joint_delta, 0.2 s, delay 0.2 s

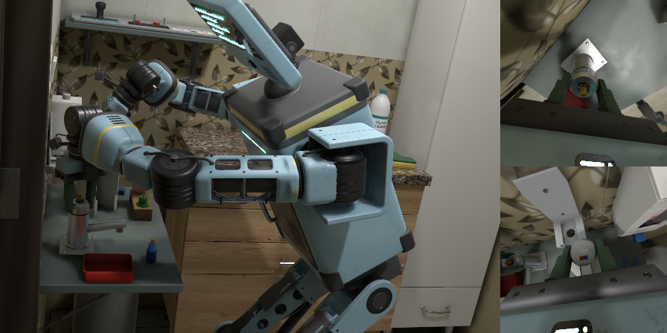R joints 100 69 -54 129 -118 87 57, 517 -330 983, 61 -4 -79, -6 -100 0, 41. L joints 110 -9 -73 57 -109 99 4, 554 -91 872, 0 0 -100, -86 -51 0, 46. Torso joints 357. Base. Camera 672 1279 1441, -35 -89 -30, -94 32 14

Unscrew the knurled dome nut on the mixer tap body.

R500500500500500500500490 L500500500500500500500515 B500500500
